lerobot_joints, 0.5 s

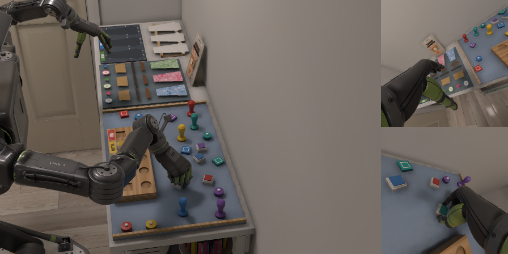R joints 84 23 -94 90 -132 94 -73, 563 -120 827, 1 -1 -100, 79 -62 2, 16, tips 15 24 125, 15 66 125, 7 44 72, -10 40 63, -21 39 57. L joints 82 102 -50 134 89 -83 41, 325 385 1030, 1 0 -100, -99 -13 -1, 96, tips 15 12 123, 21 -106 124, 4 -106 125, -13 -107 122, -28 -104 102. Torso joints 334. Base. Camera 368 -1354 2046, 14 77 -62, 98 -17 1
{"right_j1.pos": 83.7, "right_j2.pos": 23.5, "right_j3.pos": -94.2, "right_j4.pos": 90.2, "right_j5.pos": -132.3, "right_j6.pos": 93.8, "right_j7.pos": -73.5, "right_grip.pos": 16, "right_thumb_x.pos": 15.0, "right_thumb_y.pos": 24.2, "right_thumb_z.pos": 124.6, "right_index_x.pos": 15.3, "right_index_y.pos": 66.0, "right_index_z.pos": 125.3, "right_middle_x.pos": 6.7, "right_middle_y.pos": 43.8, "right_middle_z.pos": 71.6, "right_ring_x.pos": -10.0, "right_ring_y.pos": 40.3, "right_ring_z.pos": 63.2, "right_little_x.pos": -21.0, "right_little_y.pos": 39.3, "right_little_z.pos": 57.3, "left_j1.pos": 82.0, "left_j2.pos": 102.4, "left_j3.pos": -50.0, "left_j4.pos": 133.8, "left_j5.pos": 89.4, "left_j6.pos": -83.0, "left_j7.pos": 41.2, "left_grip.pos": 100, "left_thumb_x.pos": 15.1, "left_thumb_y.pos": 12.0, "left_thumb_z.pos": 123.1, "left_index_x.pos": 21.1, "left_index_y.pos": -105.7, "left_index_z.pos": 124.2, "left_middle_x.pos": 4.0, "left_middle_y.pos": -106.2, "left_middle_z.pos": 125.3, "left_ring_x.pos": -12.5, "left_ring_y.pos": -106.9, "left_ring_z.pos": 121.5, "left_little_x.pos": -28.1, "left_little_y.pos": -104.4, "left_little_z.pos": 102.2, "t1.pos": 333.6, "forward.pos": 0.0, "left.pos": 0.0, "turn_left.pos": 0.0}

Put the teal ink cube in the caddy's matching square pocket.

{"right_j1.pos": 87.3, "right_j2.pos": 24.5, "right_j3.pos": -92.8, "right_j4.pos": 100.2, "right_j5.pos": -129.8, "right_j6.pos": 96.8, "right_j7.pos": -75.0, "right_grip.pos": 1, "right_thumb_x.pos": 15.9, "right_thumb_y.pos": 41.0, "right_thumb_z.pos": 120.6, "right_index_x.pos": 17.1, "right_index_y.pos": 51.1, "right_index_z.pos": 121.3, "right_middle_x.pos": 6.7, "right_middle_y.pos": 43.9, "right_middle_z.pos": 66.9, "right_ring_x.pos": -9.9, "right_ring_y.pos": 40.7, "right_ring_z.pos": 58.6, "right_little_x.pos": -20.7, "right_little_y.pos": 39.3, "right_little_z.pos": 53.3, "left_j1.pos": 82.0, "left_j2.pos": 102.4, "left_j3.pos": -50.0, "left_j4.pos": 133.8, "left_j5.pos": 89.4, "left_j6.pos": -83.0, "left_j7.pos": 41.1, "left_grip.pos": 100, "left_thumb_x.pos": 15.1, "left_thumb_y.pos": 12.0, "left_thumb_z.pos": 123.1, "left_index_x.pos": 21.1, "left_index_y.pos": -105.6, "left_index_z.pos": 124.2, "left_middle_x.pos": 4.0, "left_middle_y.pos": -106.2, "left_middle_z.pos": 125.3, "left_ring_x.pos": -12.5, "left_ring_y.pos": -106.9, "left_ring_z.pos": 121.5, "left_little_x.pos": -28.1, "left_little_y.pos": -104.4, "left_little_z.pos": 102.2, "t1.pos": 333.6, "forward.pos": -0.1, "left.pos": 0.0, "turn_left.pos": 0.0}
